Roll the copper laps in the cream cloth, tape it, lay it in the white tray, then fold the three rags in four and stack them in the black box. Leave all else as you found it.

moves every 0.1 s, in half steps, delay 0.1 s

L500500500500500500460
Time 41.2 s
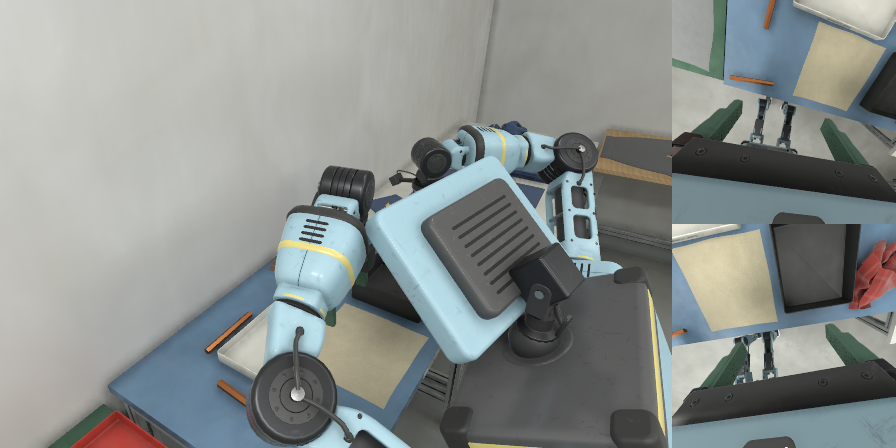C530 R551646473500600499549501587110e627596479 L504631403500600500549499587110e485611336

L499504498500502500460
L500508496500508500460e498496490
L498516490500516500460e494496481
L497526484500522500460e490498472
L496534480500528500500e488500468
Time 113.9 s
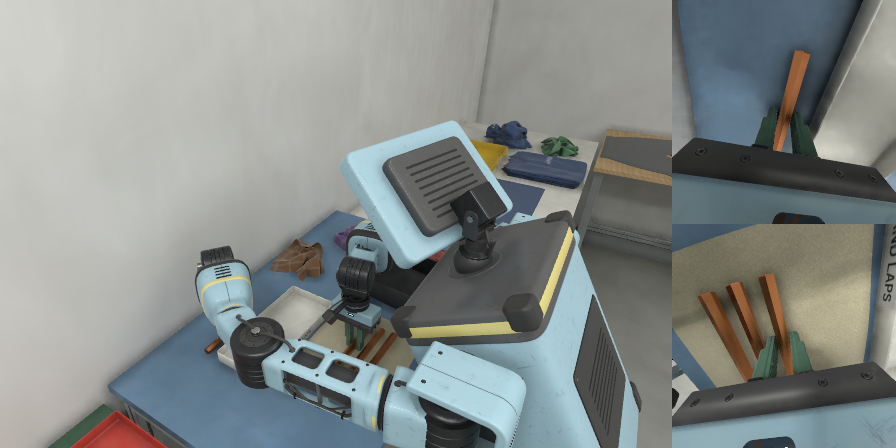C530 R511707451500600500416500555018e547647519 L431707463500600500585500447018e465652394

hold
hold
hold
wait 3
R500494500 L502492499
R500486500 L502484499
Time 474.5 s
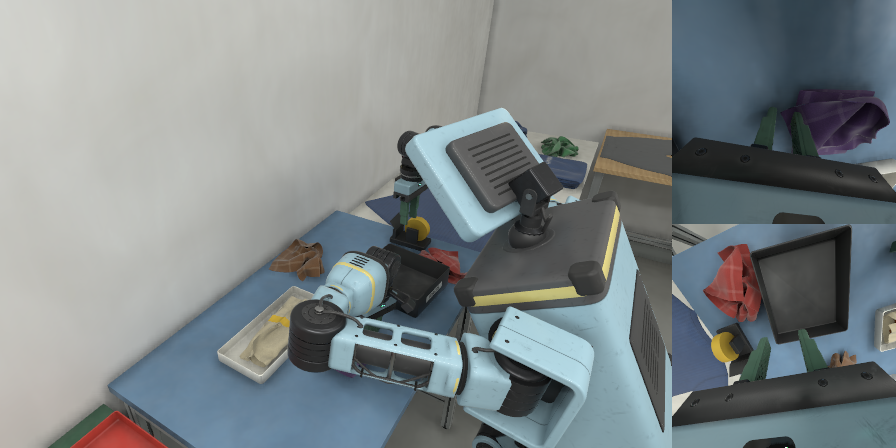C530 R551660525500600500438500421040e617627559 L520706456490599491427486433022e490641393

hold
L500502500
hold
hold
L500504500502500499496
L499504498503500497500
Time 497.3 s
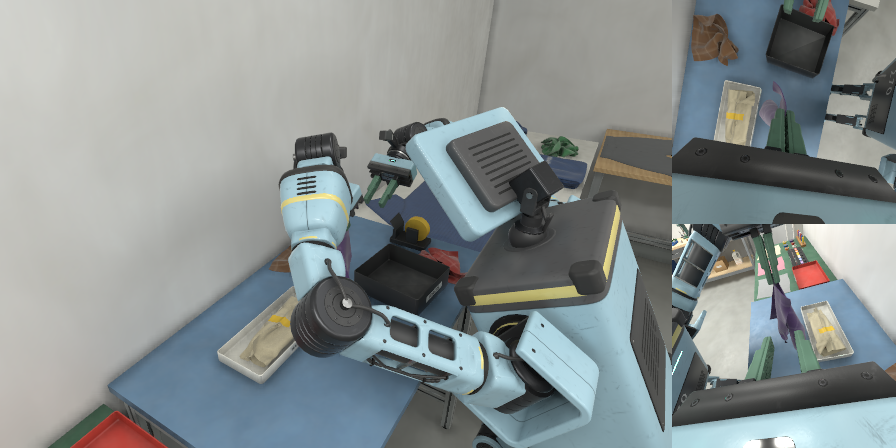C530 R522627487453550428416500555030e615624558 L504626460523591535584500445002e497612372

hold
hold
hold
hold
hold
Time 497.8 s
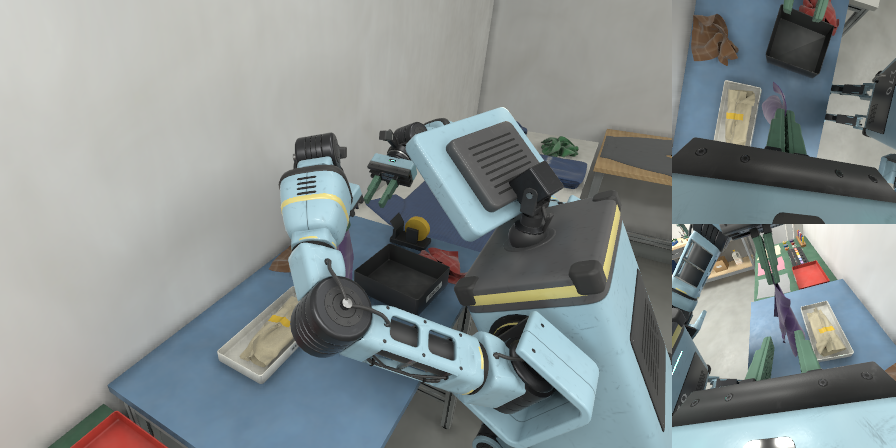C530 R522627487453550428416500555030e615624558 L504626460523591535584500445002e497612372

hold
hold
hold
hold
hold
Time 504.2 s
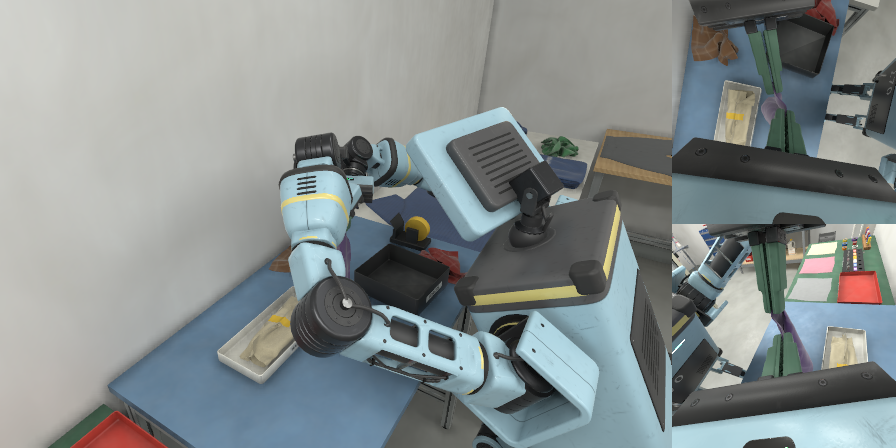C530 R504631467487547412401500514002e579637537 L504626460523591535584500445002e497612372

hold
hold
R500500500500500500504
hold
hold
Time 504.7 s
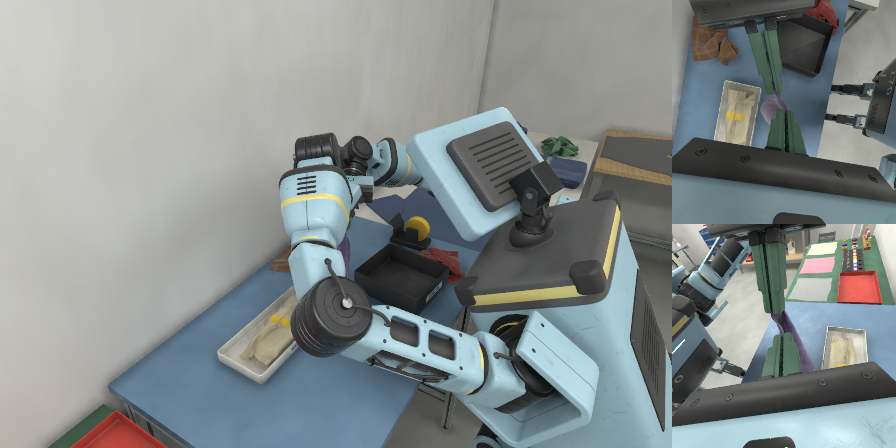C530 R504631467487547412401500514002e579637537 L504626460523591535584500445002e497612372

hold
hold
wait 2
L500498500500500500530
L499496498
R503498501502500499500 L498494494
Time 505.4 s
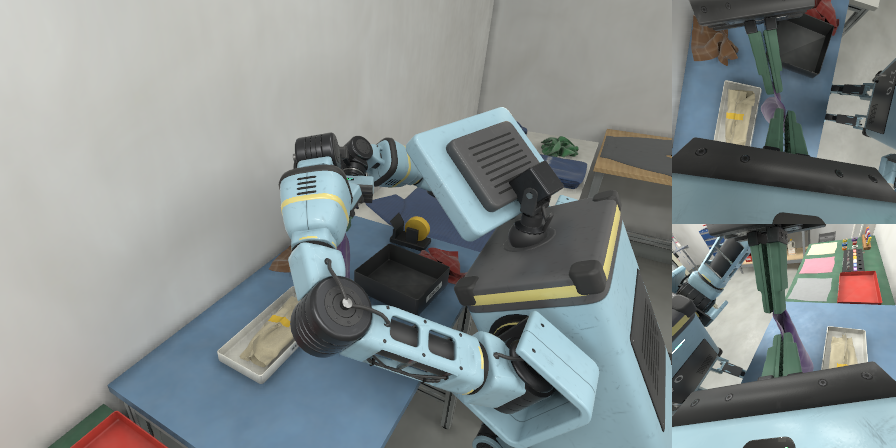C530 R504631467487547412401500514002e579637537 L504626460523591535584500445011e497612372

R503496503504502500500 L494494492501500497500
R506492508510504498500 L489496485507500495500
R507488512518506497500 L483500477510500493500
R510484513524510494500 L478502468512500493500
R513484516527512493500 L474506465513500490500e495526454
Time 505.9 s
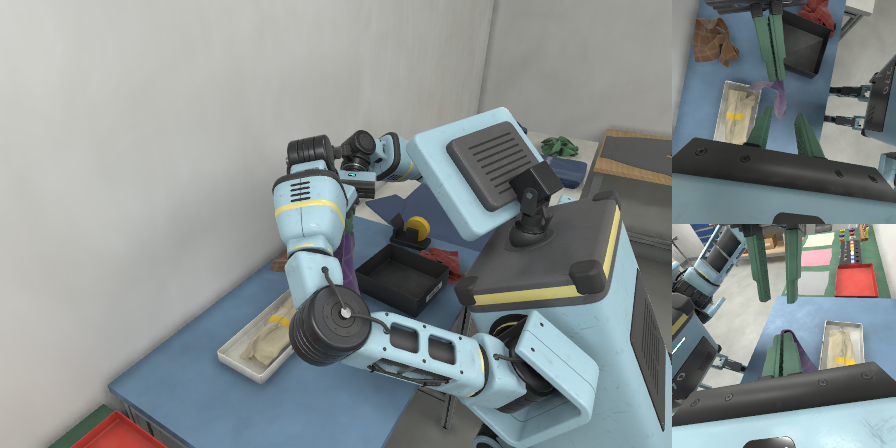C530 R506630469486553417402500517002e581633538 L501625456525588539584500445032e496614368

R512482519529512492500 L478512468515500489500e496530451
R512482517529512492500 L479518472515500489500e497532453
R509484511529512492500 L482528477517500488500e496544451
R507488510528512490500 L484538483519500488500e497548453
R506490508528512488500 L486544487520500487500
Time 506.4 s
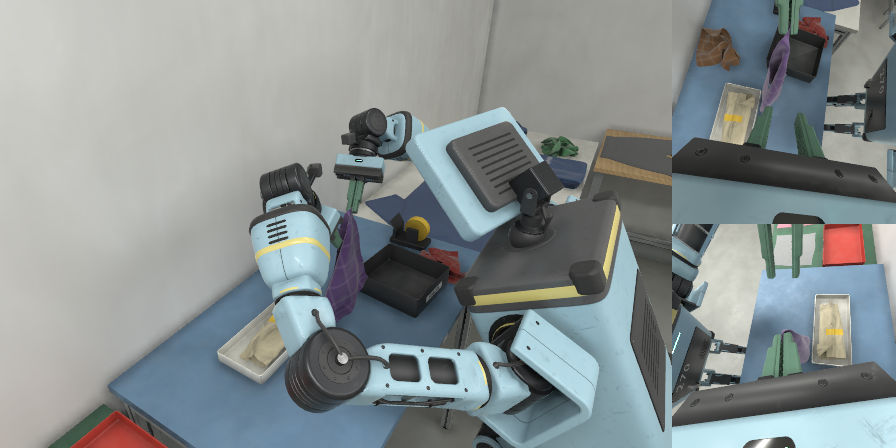C530 R509625474481575436404501529002e584619535 L496629448533579551584500445032e495623355

R507490510528512488500 L486544488520500487500
R507488510528512488500 L488546488520500485500
R507488510526512489500e499456463 L488546488520500485500
R508488508526512489500e498456460 L486546488520500487500
R508486509528512488500 L489546490520500487500
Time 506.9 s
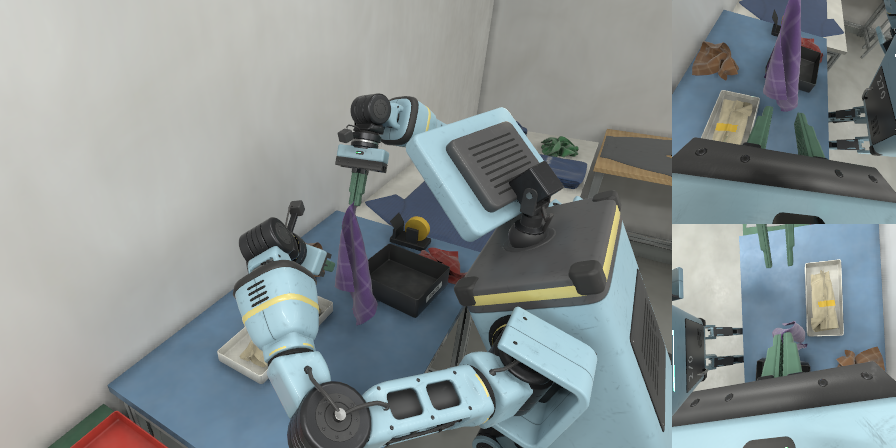C530 R510622477484590459408502540002e583607526 L492641445542563565584500445032e496637343

R507488510528510488500 L493550494521500484500
R506492508525510487500 L499556503523500483500
R505494507523510488500 L505564511523500483500
R503494507521508489500 L510566518523500483500e507534486
R503494507520508487500 L512566519524500485500e507540491
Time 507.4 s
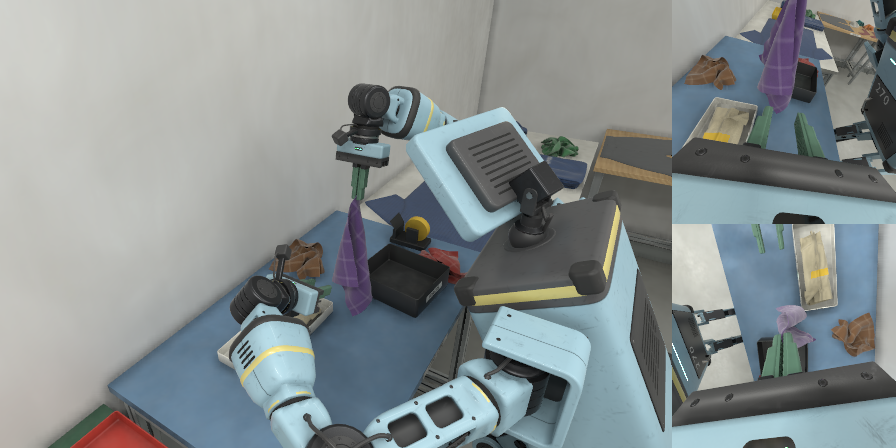C530 R512619479491598484413500550002e582600514 L491656444550541576584500445032e499649336

R504494505519508488500 L512562519522498486500e507552495
R503496503516504491500 L508546514517500488500e504546500
R502498504510502493500 L506530508509500492500e502530504
L502514504e501514502
L503504501502500499500
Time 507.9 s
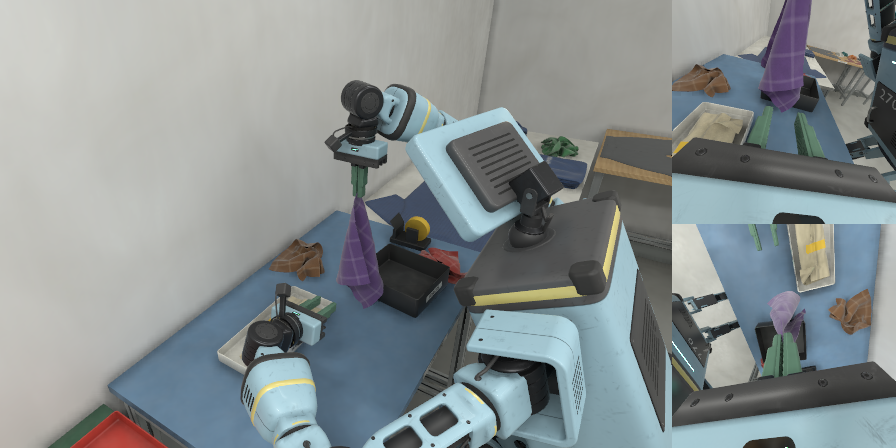C530 R513617481500600499416500554002e578598504 L493670448553522582584500445032e500660335

hold
hold
hold
hold
hold
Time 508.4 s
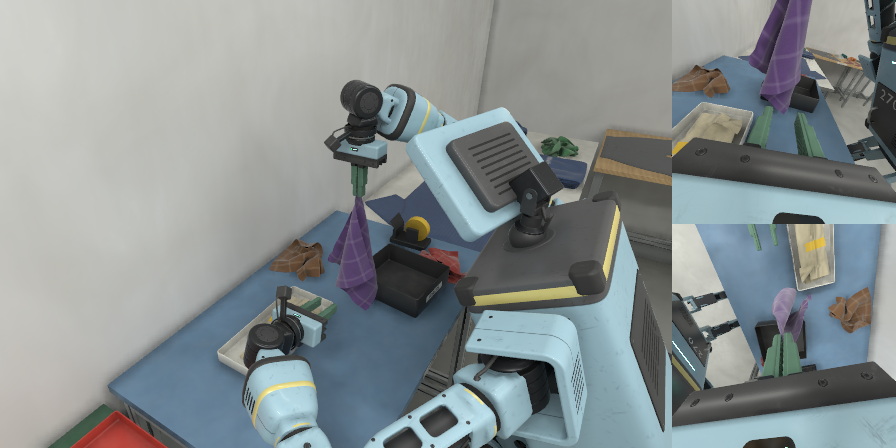C530 R513617481500600500416500554002e578598503 L494671448553521582584500446032e500660335

hold
hold
hold
hold
hold
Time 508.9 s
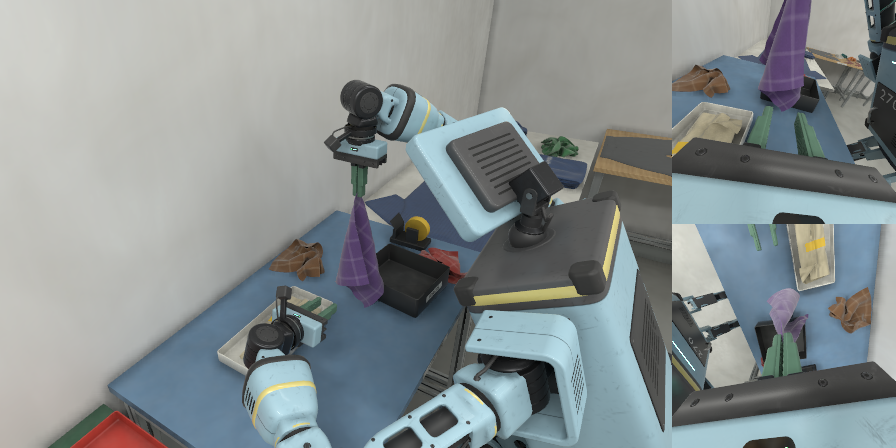C530 R513617481500600500416500554002e578598503 L494671448553521582584500446032e500660335

hold
hold
hold
hold
hold
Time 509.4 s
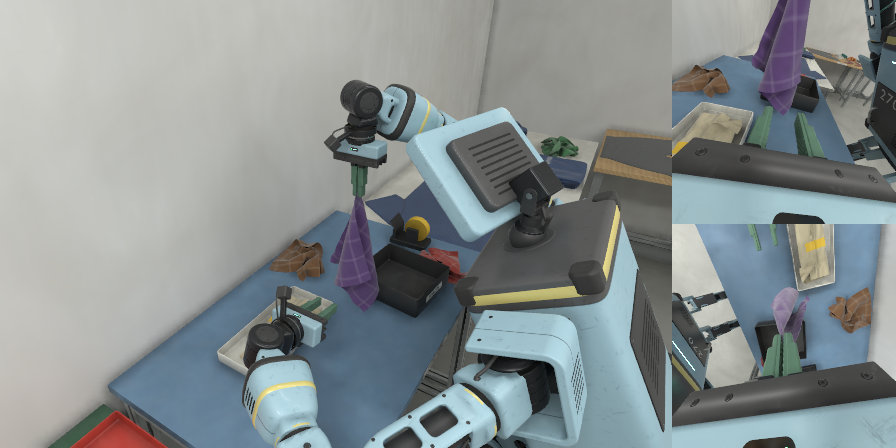C530 R513617481500600500416500554002e578598503 L494671448553521582584500446032e500660335

hold
hold
hold
hold
hold
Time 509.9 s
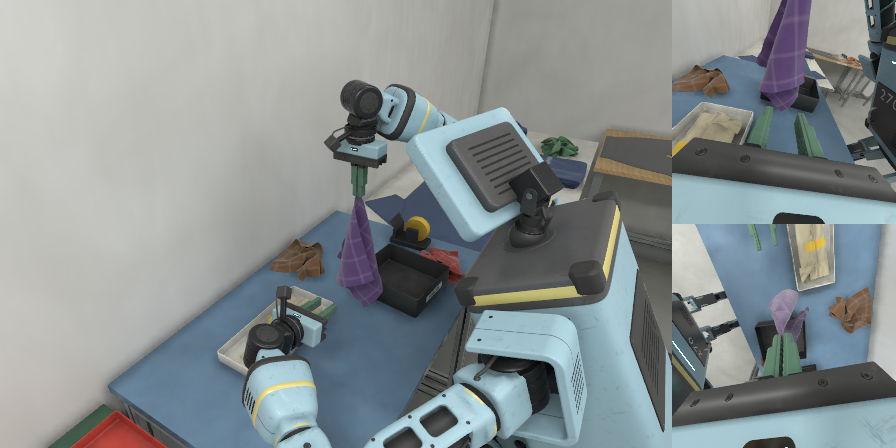C530 R513617481500600500416500554002e578598503 L494671448553521582584500446032e500660335

hold
hold
hold
hold
hold
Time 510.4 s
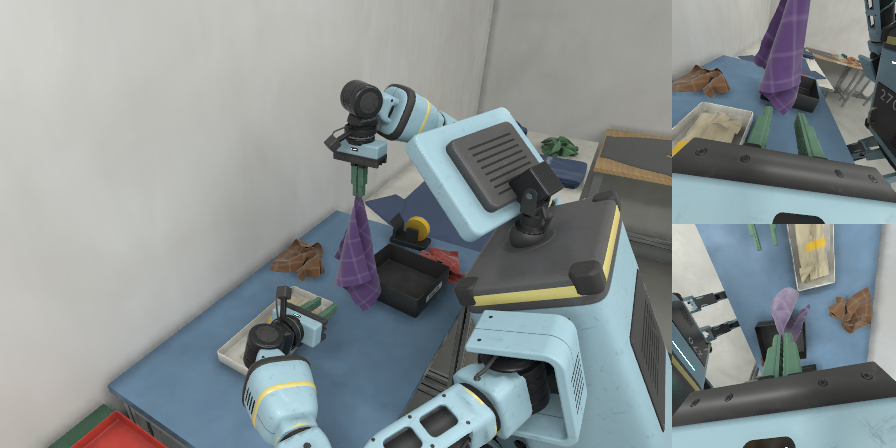C530 R513617481500600500416500554002e578598503 L494671448553521582584500446032e500660335

hold
hold
hold
hold
hold
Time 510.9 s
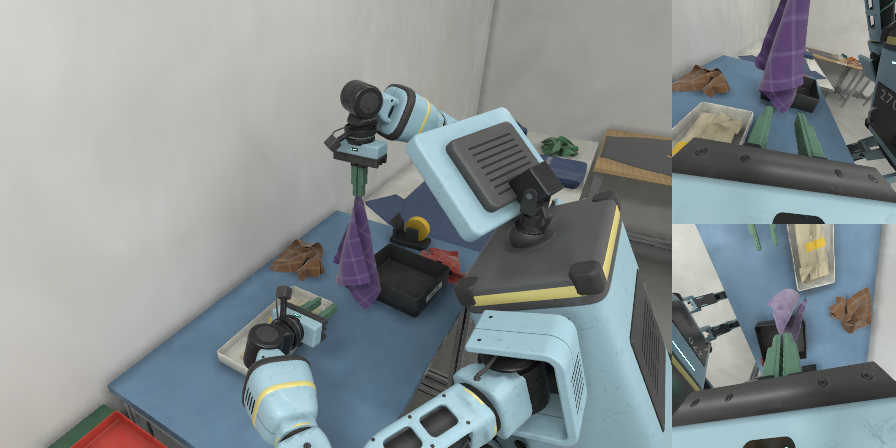C530 R513617481500600500416500554002e578598503 L494671448553521582584500446032e500660335

hold
hold
hold
hold
hold
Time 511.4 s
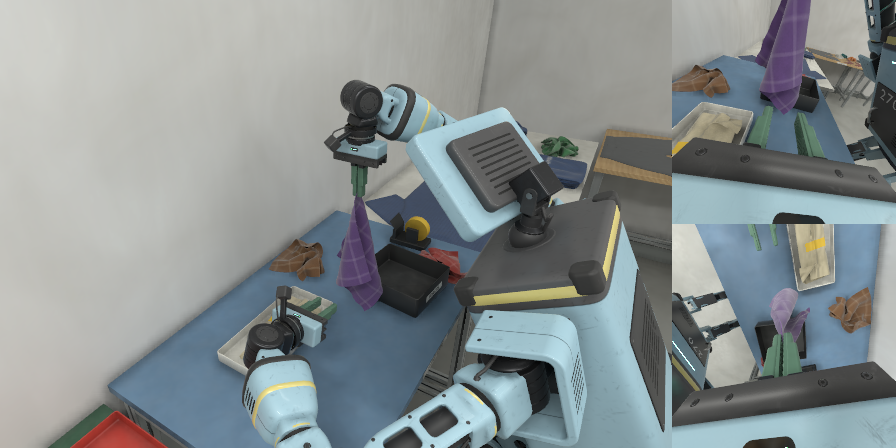C530 R513617481500600500416500554002e578598503 L494671448553521582584500446032e500660335

hold
hold
hold
hold
hold
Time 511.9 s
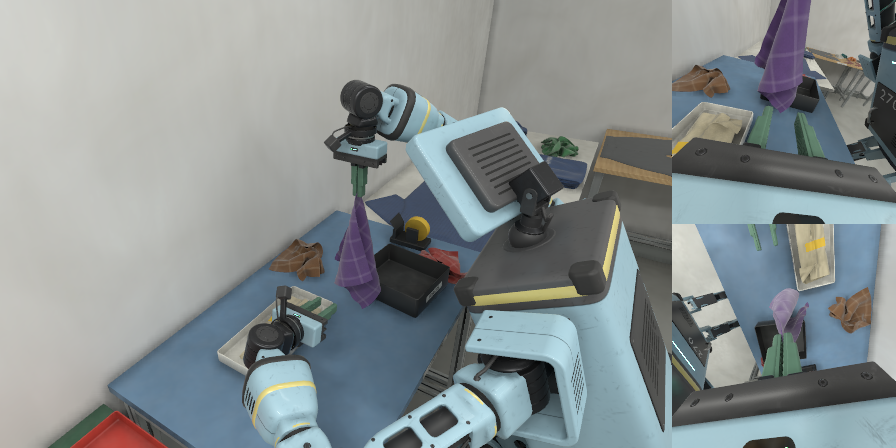C530 R513617481500600500416500554002e578598503 L494671448553521582584500446032e500660335

hold
hold
hold
hold
hold
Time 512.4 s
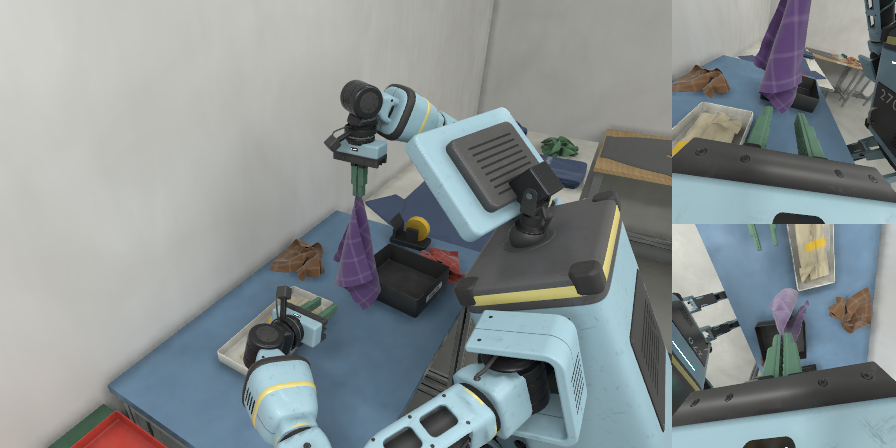C530 R513617481500600500416500554002e578598503 L494671448553521582584500446032e500660335

hold
hold
hold
hold
hold
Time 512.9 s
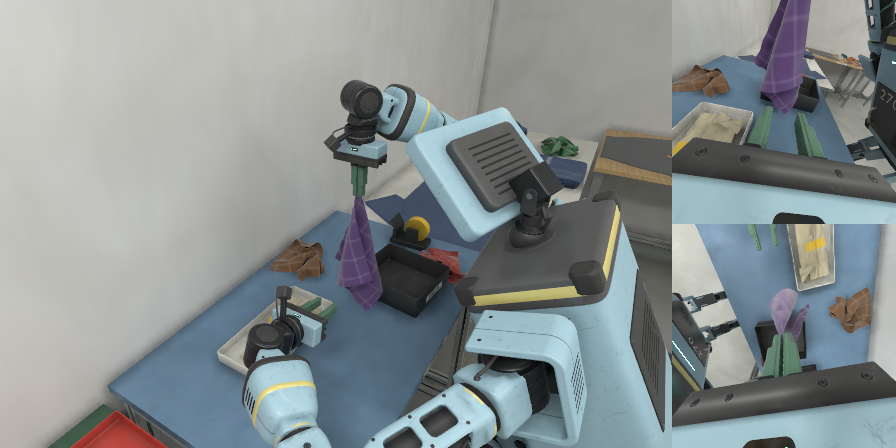C530 R513617481500600500416500554002e578598503 L494671448553521582584500446032e500660335

hold
hold
hold
hold
hold
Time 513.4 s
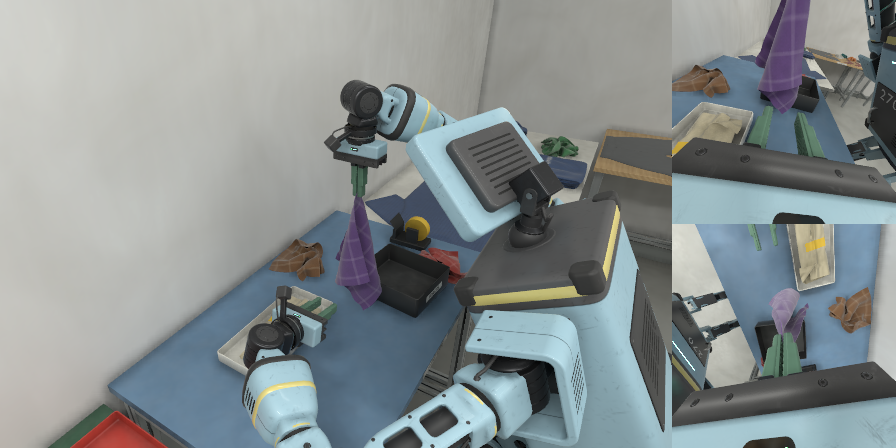C530 R513617481500600500416500554002e578598503 L494671448553521582584500446032e500660335

hold
hold
hold
hold
hold
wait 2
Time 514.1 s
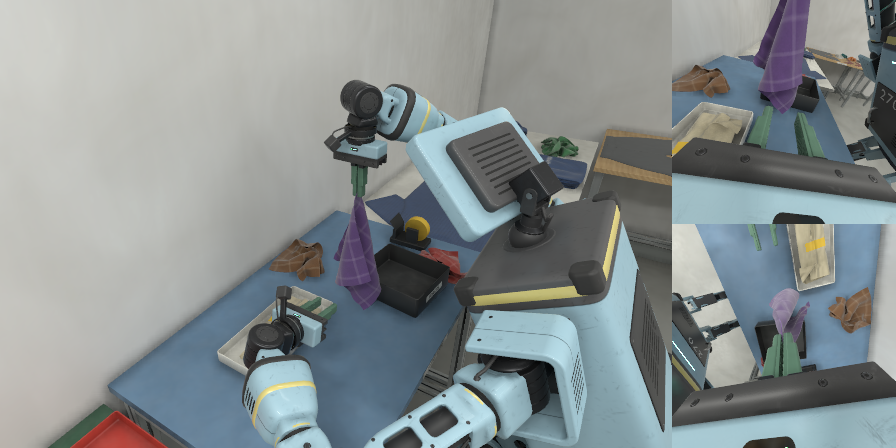C530 R513617481500600500416500554002e578598503 L494671448553521582584500446032e500660335

hold
hold
hold
hold
hold
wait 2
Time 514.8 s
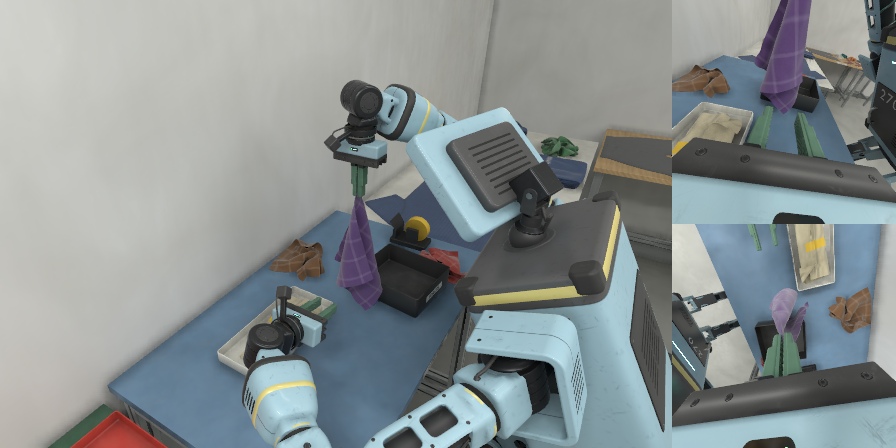C530 R513617481500600500416500554002e578598503 L494671448553521582584500446032e500660335

hold
R500500500500502500500 L501500502
R500500500500504500500 L502500504500498500500
R500500500500510500500 L503500507500496500500e501510502
R500500500500516500500 L502500510500496500500e503516501
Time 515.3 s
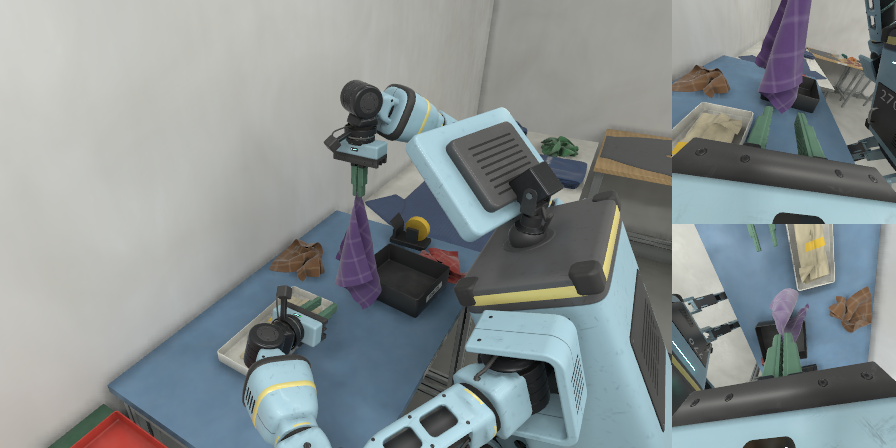C530 R513617481500600500417500556002e578598503 L494671449553521582584500446032e500660335

R500500500500526500500 L502502510502494499500e503514501
R500500500500538500500 L502500510502494499500e502508499
R502500499499552498500 L505500511500494500500e502508499
R502500499499564498500 L505500511500494500500e502508499
R500500500499574498500 L503502512502494499500e502510499
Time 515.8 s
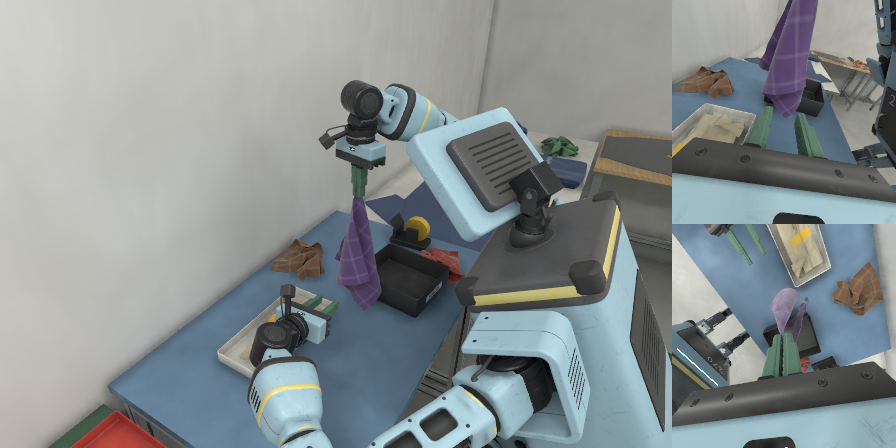C530 R513618481500600500438500578002e579597503 L495671452549520585587500450032e501663335

R500500500499582498500 L504500509502494499500e501508502
R500500500499590498500 L504500509500494500500e503510501
R500500500501594497500 L502500510500494500500
R500500500499594498500e507488491 L503502512502494499500
R500500500500588500500 L503502512502494499500
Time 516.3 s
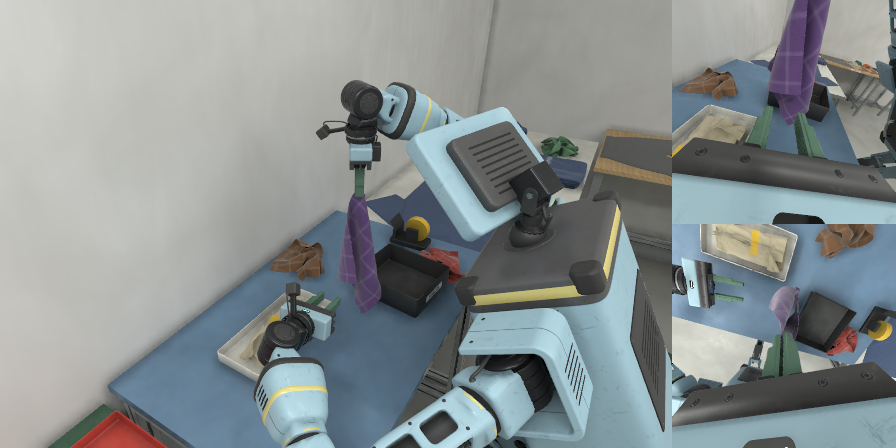C530 R513617481500600500513500599002e580595502 L496671455544519588589500455032e501666335

R500498500500580500500 L504500509500494500500
R500500500499570498500 L504500509500494500500
R500502500499558498500 L502500510502494499500
R500500500500544500500 L503500512502494499500
R500498500500530500500 L505500511
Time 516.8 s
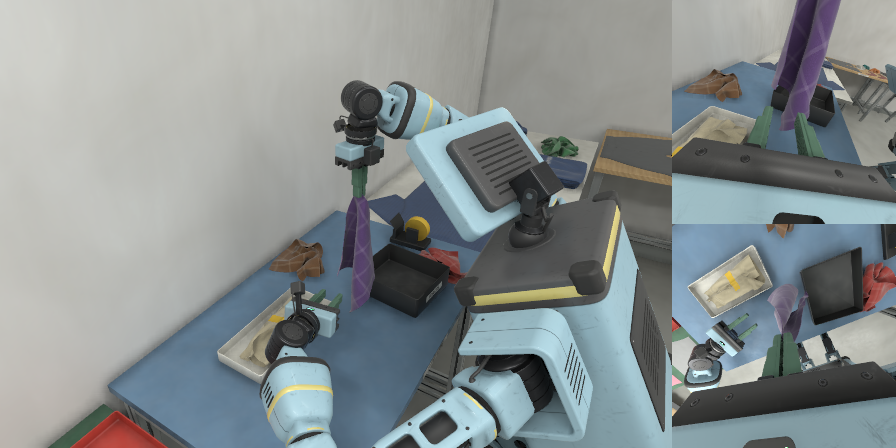C530 R513618481500600500574500567002e581593501 L496671457539518590592500460032e502666335

R500500500500520500500 L504500509500496500500
R500500500500512500500 L501500506500496500500
R500500500500506500500 L502502504
L501502502500498500500
hold
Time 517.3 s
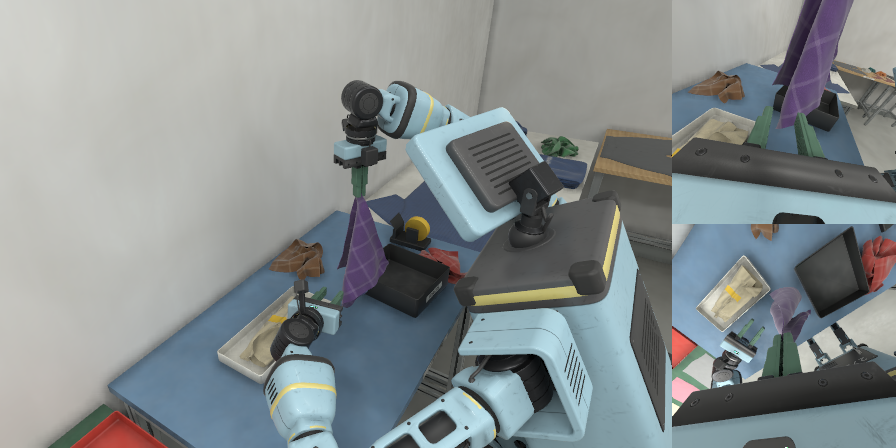C530 R513617481500600500585500553002e582593501 L497671460536518592593500464032e501667336

hold
hold
hold
hold
hold
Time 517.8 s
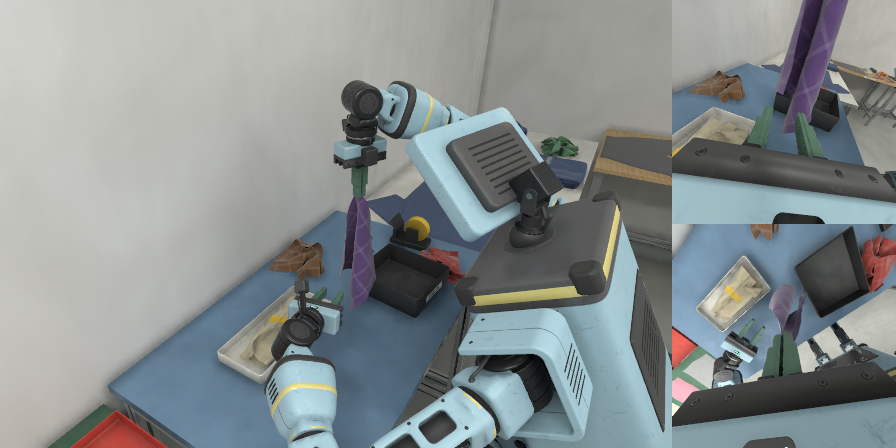C530 R513618481500600500585500553002e582593501 L497671460535518592593500464032e501667336

hold
hold
hold
hold
hold
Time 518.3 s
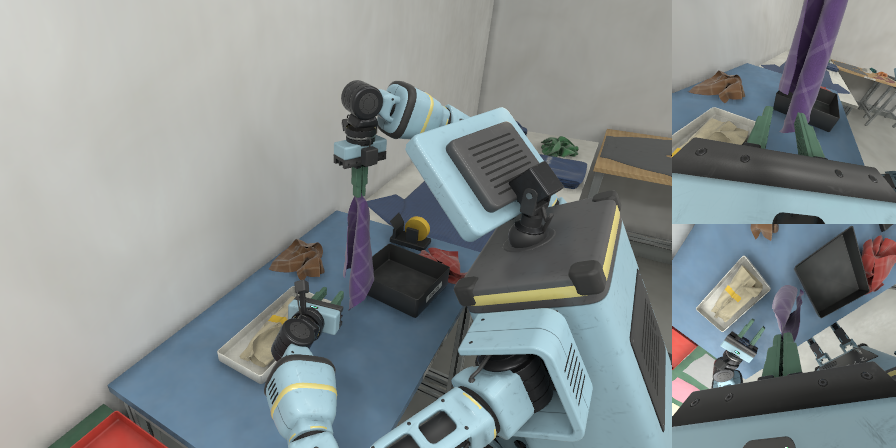C530 R513618481500600500585500553002e582593501 L497671460535518592593500464032e501667336

hold
hold
hold
hold
hold
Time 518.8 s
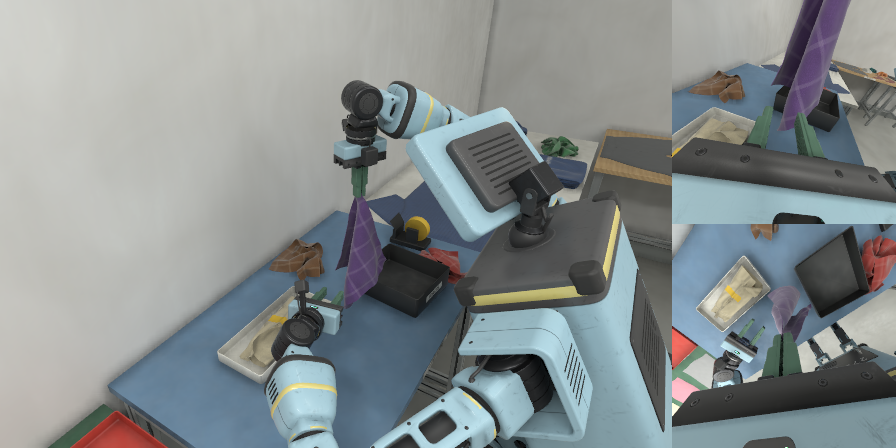C530 R513618481500600500585500553002e582593501 L497671460535518592593500464032e501667336

hold
hold
hold
hold
hold
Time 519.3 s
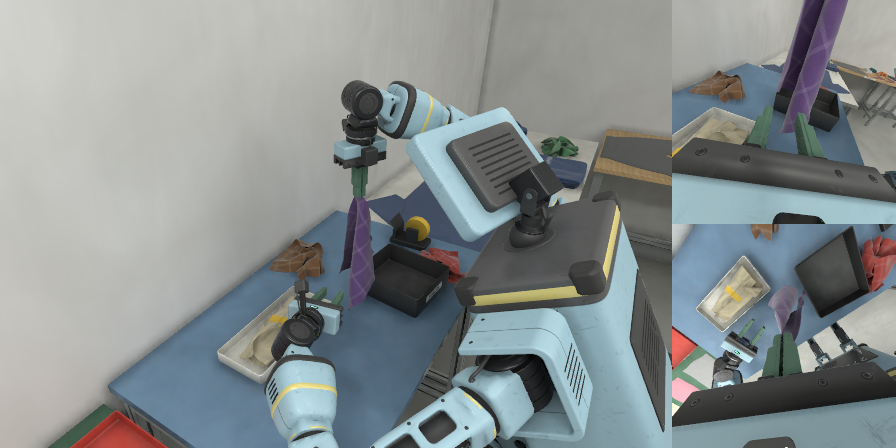C530 R513618481500600500585500553002e582593501 L497671460535518592593500464032e501667336

hold
hold
hold
hold
hold
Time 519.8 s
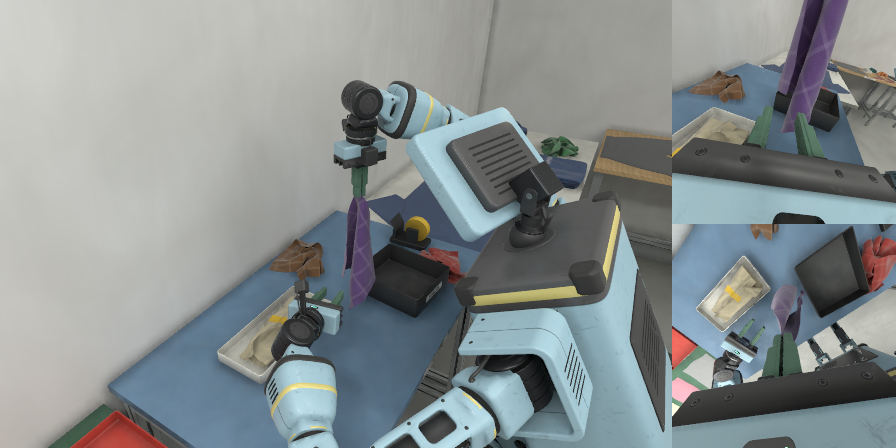C530 R513618481500600500585500553002e582593501 L497671460535518592593500464032e501667336

hold
hold
hold
hold
hold
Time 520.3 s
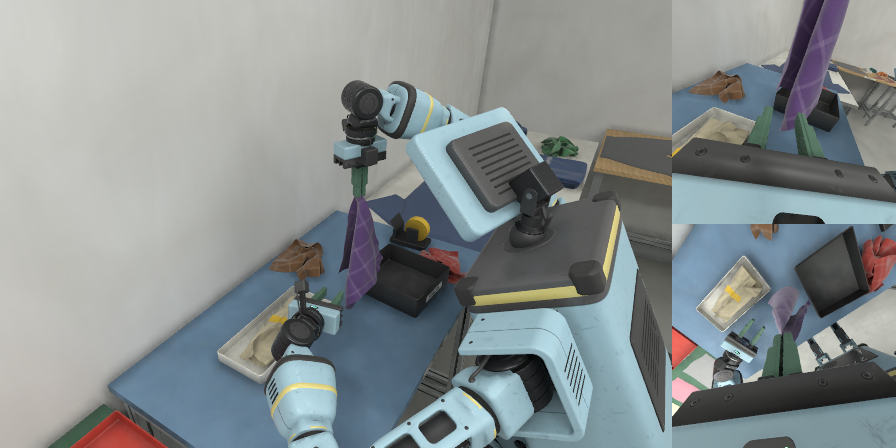C530 R513618481500600500585500553002e582593501 L497671460535518592593500464032e501667336

hold
hold
hold
hold
hold
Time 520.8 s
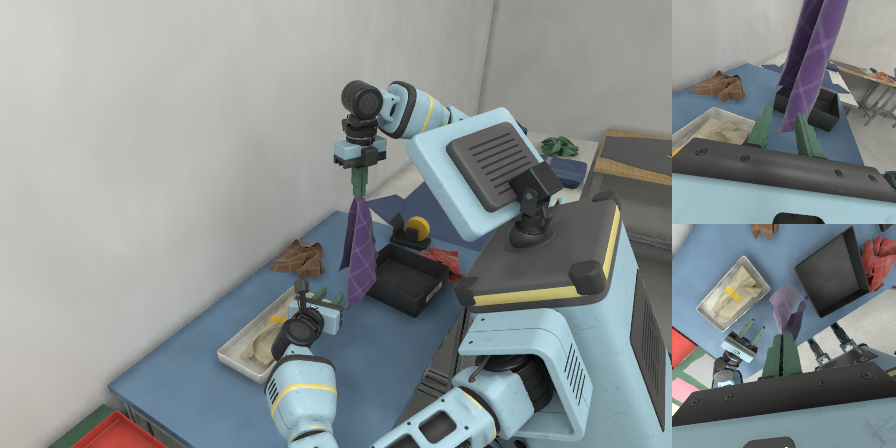C530 R513618481500600500585500553002e582593501 L497671460535518592593500464032e501667336

hold
hold
hold
hold
hold
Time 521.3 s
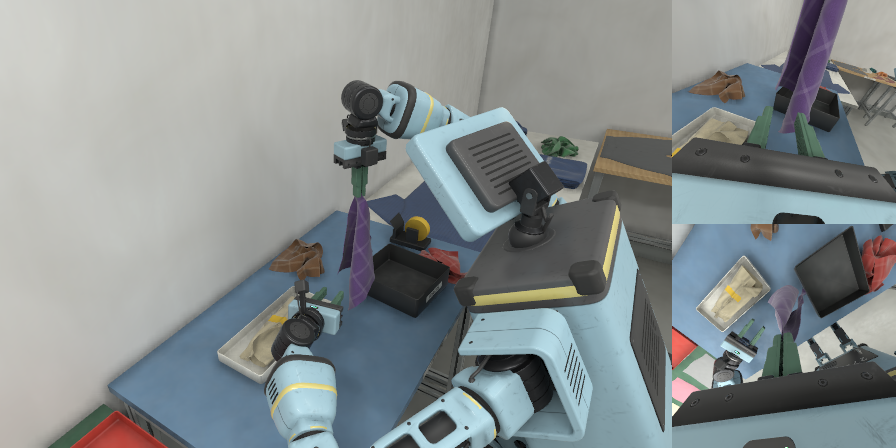C530 R513618481500600500585500553002e582593501 L497671460535518592593500464032e501667336

hold
hold
hold
hold
hold
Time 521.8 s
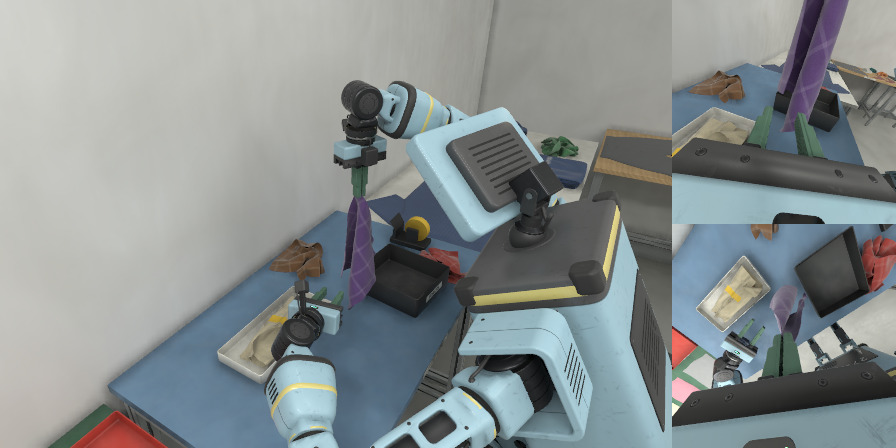C530 R513618481500600500585500553002e582593501 L497671460535518592593500464032e501667336

hold
hold
hold
hold
hold
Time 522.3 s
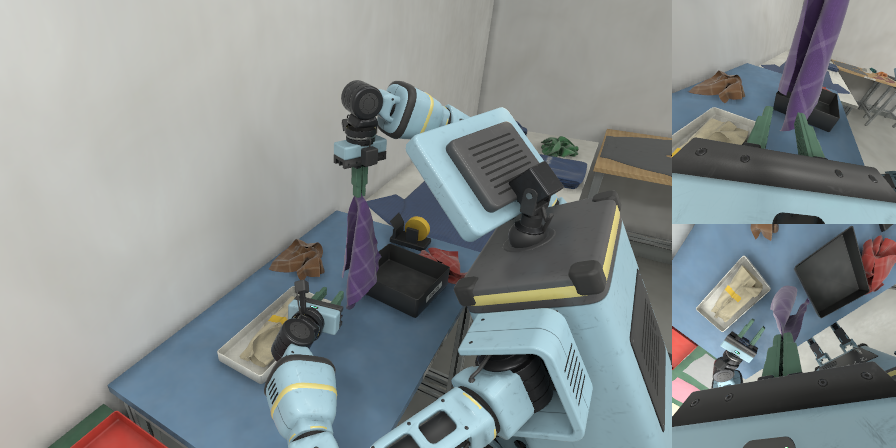C530 R513618481500600500585500553002e582593501 L497671460535518592593500464032e501667336

hold
hold
hold
hold
hold
